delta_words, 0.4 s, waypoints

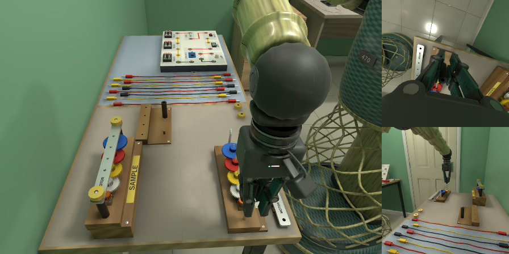R 113 380 254, 0 100 -1, -100 0 -5, 15. Camera 499, 0 65 76, 100 -1 0

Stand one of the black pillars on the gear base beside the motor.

R down 14 tipaway 0 close 14
